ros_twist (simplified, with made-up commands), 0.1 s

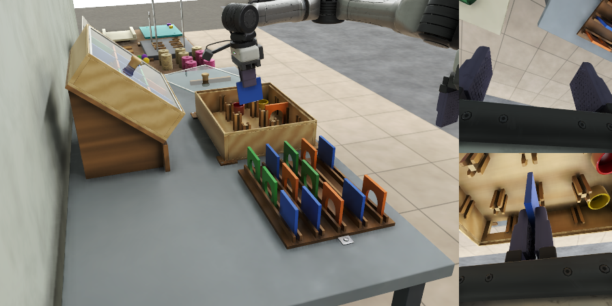R 356 -582 949, -12 4 -99, -26 -97 0, 5. L 436 107 1082, 0 0 -100, 0 -100 0, 94. Base. Camera 1001 388 1330, -45 -76 -46, -85 52 -2

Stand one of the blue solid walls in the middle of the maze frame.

right_twist: {linear: {x: 0.006, y: 0.004, z: -0.102}, angular: {x: 0.00, y: 0.00, z: 0.00}}
right_gripper: {position: 0.000}
left_twist: {linear: {x: 0.000, y: 0.000, z: 0.000}, angular: {x: 0.00, y: 0.00, z: 0.00}}
left_gripper: {position: 0.094}
cmd_vel: {linear: {x: 0.000, y: 0.000}, angular: {z: 0.00}}
